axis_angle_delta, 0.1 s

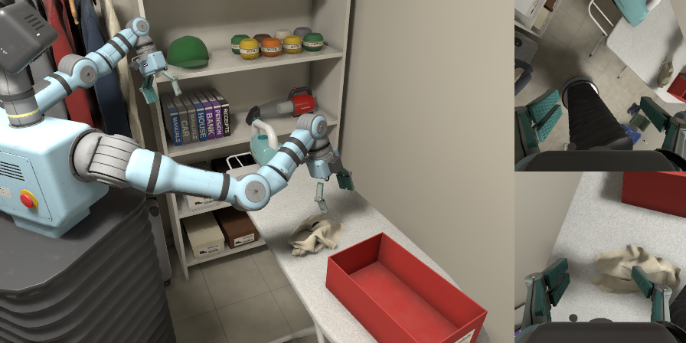R 417 -595 995, 10 -32 -94, -93 31 -20, 100. L 520 17 1175, -8 -34 -94, -12 -93 35, 120. Camera -481 -766 1624, 78 36 -52, 40 -92 -3

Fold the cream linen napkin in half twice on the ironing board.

right position: 0.1 0.0 -0.1; rotation: -0.67 -0.35 0.65 0.4
left position: 0.0 0.0 0.0
